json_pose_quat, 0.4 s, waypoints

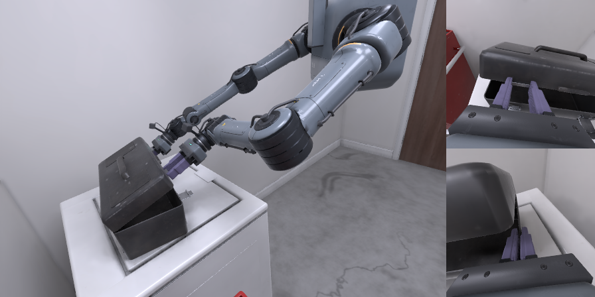R 812 -5 1016, 73 46 -50, 54 -84 0, 8. L 606 231 1092, 76 49 -44, 54 -84 0, 36. Camera 332 841 1457, 13 -89 -43, -99 -8 -13
{"right": {"position": [0.812, -0.005, 1.016], "rotation": [0.139, -0.831, -0.243, -0.481], "gripper": 0.008}, "left": {"position": [0.606, 0.231, 1.092], "rotation": [0.149, -0.813, -0.239, -0.510], "gripper": 0.036}}

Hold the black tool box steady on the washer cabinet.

{"right": {"position": [0.811, -0.004, 1.016], "gripper": 0.001}, "left": {"position": [0.611, 0.231, 1.107], "rotation": [0.151, -0.811, -0.238, -0.513], "gripper": 0.027}}
